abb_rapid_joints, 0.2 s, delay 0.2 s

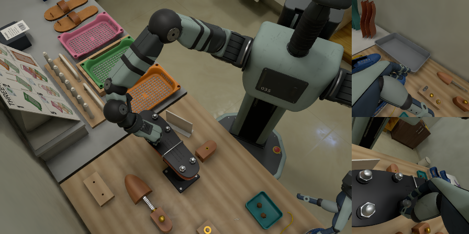R joints 143 27 -20 88 -50 -66 -91, 441 -319 187, 0 0 -100, -22 97 0, 4, tips 11 27 104, 14 51 106, 6 37 55, -8 34 49. L joints 145 50 65 111 57 -9 36, 529 155 355, 24 -75 -61, -78 -52 33, 81, tips 13 10 103, 18 -89 104, 3 -89 105, -11 -90 102. Torso joints 674. Base. Camera 775 -75 1093, -43 -21 -88, -43 90 0
T_ROB_R: MoveAbsJ [142.9,27.3,-20.1,88.0,-49.9,-66.4,-90.5], vmax, fine, tool0;
T_ROB_R: g_MoveTo 4.4;
T_ROB_R: Set_thumb [11.1,26.9,104.3];
T_ROB_R: Set_index [13.6,50.8,105.7];
T_ROB_R: Set_middle [5.7,36.9,54.9];
T_ROB_R: Set_ring [-8.2,33.8,49.4];
T_ROB_L: MoveAbsJ [144.8,50.2,64.6,111.1,57.2,-8.6,35.9], vmax, fine, tool0;
T_ROB_L: g_MoveTo 80.6;
T_ROB_L: Set_thumb [12.6,10.3,103.3];
T_ROB_L: Set_index [17.8,-89.0,104.3];
T_ROB_L: Set_middle [3.4,-89.5,105.3];
T_ROB_L: Set_ring [-10.6,-90.1,102.1];
Set_torso [673.5];
Set_base [0.0,0.0,0.0];

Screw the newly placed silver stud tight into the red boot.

T_ROB_R: MoveAbsJ [157.6,24.1,-29.1,110.7,-34.1,-33.2,-71.5], vmax, fine, tool0;
T_ROB_R: g_MoveTo 0.0;
T_ROB_R: Set_thumb [15.9,41.9,99.3];
T_ROB_R: Set_index [15.9,35.8,99.7];
T_ROB_R: Set_middle [5.7,37.3,53.3];
T_ROB_R: Set_ring [-8.2,34.3,48.3];
T_ROB_L: MoveAbsJ [144.8,50.1,64.6,110.9,57.2,-8.7,35.8], vmax, fine, tool0;
Set_base [0.1,0.0,0.0];
